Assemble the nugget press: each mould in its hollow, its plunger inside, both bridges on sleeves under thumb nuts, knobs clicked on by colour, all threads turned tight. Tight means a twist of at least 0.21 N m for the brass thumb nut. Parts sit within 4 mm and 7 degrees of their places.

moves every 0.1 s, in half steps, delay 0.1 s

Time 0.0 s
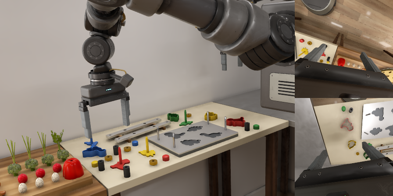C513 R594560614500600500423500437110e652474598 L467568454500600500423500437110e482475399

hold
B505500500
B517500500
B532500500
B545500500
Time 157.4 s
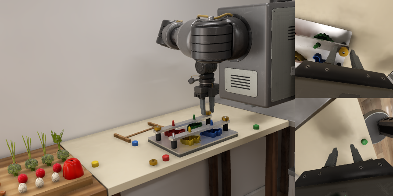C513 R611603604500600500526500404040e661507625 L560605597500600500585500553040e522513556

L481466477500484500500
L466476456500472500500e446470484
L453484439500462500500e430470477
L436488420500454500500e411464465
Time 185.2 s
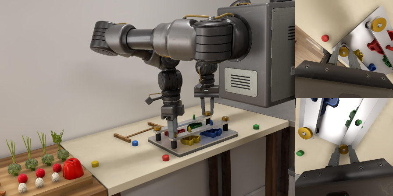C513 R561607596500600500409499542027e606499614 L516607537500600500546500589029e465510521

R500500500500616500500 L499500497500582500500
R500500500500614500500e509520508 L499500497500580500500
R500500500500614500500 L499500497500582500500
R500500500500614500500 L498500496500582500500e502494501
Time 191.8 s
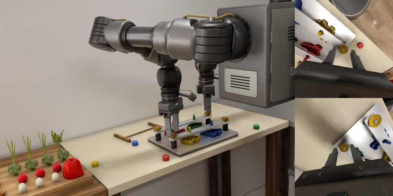C513 R561603596500600499502499400040e611509618 L515603536500600500446500416044e465506520

R555494482500470500500 L459480475500476500500
R572508480500462500500e545496518 L457494463500468500500
R593520474500458500500e552506517 L469514451500464500500
R607526469500460500500e562514521 L485536444500466500500
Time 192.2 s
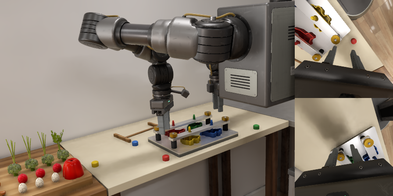C513 R574603593500600500525500403040e619506621 L507600530500600500464500407044e458503510

R618532466500460500500e568526520 L498556450500472500500
R617534468498458499500e565530516 L505566461500478500500
R604536471499458497500 L504558477500488500500
R582530477500460500500 L501534494
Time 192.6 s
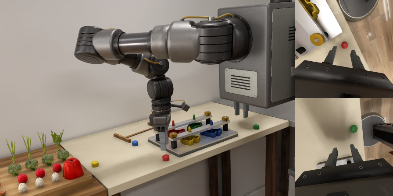C513 R598610585500600500553500415040e633511625 L506612520501600500483500402044e454513505

R563530480500466500500 L499518497
R545524487500476500500
R525514494501488498500
hold
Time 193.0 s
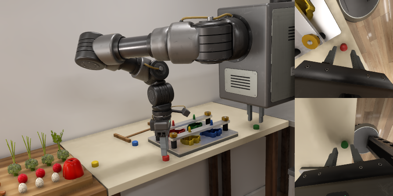C513 R610615582500600500570500429040e642518626 L506616520501600500483500401044e454518504

hold
hold
R500500500
hold
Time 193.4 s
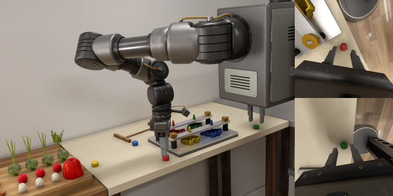C513 R611615582500600500571500429040e642519626 L506616520501600500483500401044e454518504

hold
hold
L500514500
L503528499
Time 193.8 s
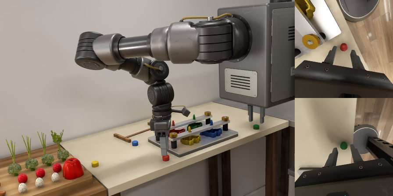C513 R611616582500600500571500429040e642519626 L506616520501600500483500401044e454518504

L503532499
L503528499500500500476
L502516501
hold
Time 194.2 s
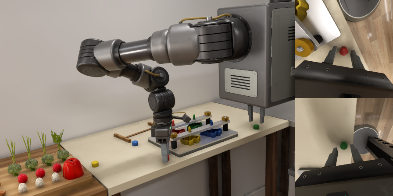C513 R611616582500600500571500429040e642519626 L507622520501600500483500402044e455523505

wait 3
L500500500500500500494
hold
hold
R500500500500500500504 L500474500e500470507
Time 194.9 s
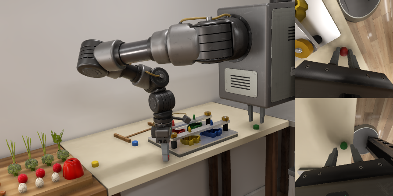C513 R611616582500600500571500429040e642519626 L507622520501600500483500402025e455524505

L499448502
L502430508500496500500
L504428516500490500500
L508430533499484502500
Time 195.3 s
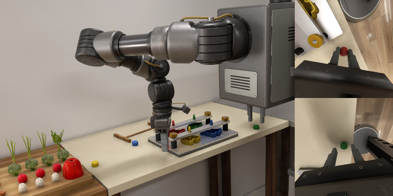C513 R611616582500600500571500429044e642519626 L507611521501600501485501401025e455515506

L510438553499482502500
L514454574498480499500
L516470589500480500500
L518482602500480500500e542476558
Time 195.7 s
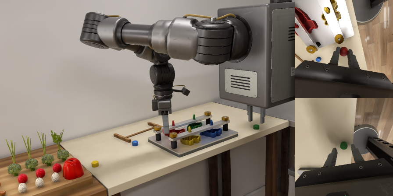C513 R611616582500600500571500429044e642519626 L509599534500600500499500400025e459503512

L522486611500480500500
L521490608500478500500
L520494598503478499500
L514498581503480499500
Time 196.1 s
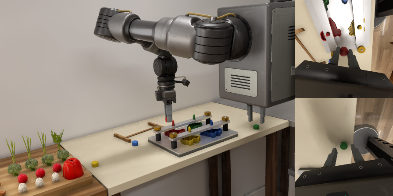C513 R611616582500600500571500429044e642519626 L514597557500600499515499401025e469499525

L511502563502480501500
L508508542502484501500
L504510524502490501500
L501506510500494500500
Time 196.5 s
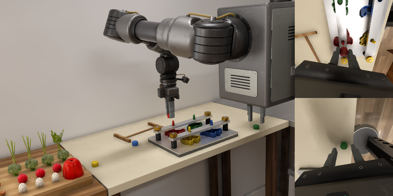C513 R611616582500600500571500429044e642519626 L516598569500600500527500404025e476501532

hold
hold
hold
hold
hold
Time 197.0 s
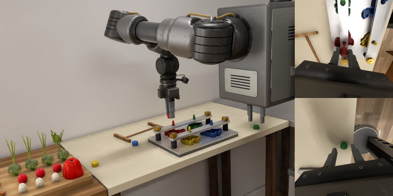C513 R611616582500600500571500429044e642519626 L516598570500600500529500404025e476502533

hold
L500500500
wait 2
R500514500 L508504502
R500528500 L514510504
R500534500 L511514504
R500528500 L507514504
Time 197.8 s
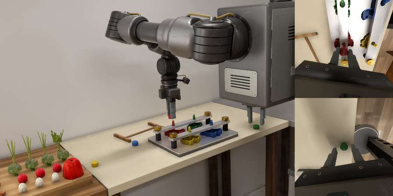C513 R611618582500600500571500429044e642522626 L518599570500600500529500404025e478503534

R501516498 L503516502
L501516498
L499512497
R500500500500500500476 L500508500
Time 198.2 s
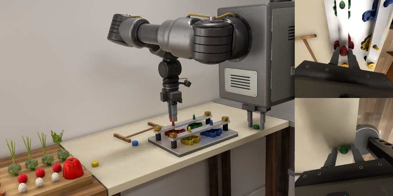C513 R611622582500600500571500429044e643526625 L519603570500600500529500404025e478505535

R500500500
hold
hold
hold
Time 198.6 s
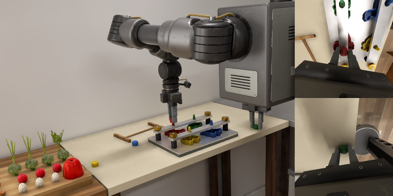C513 R611622582500600500571500429025e643526625 L519603570500600500529500404025e478506535

R500500500500500500495
hold
hold
L500502500500500500511
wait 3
L500490500
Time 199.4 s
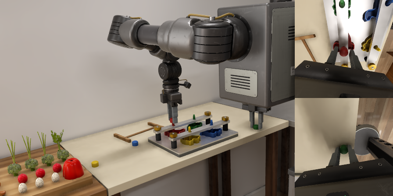C513 R611622582500600500571500429025e643526625 L519604570500600500529500404036e478506535

L501470498
L501466498
hold
L500496500500500500473
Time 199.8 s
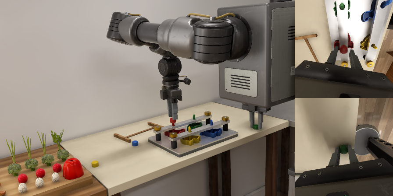C513 R611622582500600500571500429025e643526625 L519599570500600500529500404036e478503534

hold
hold
hold
hold
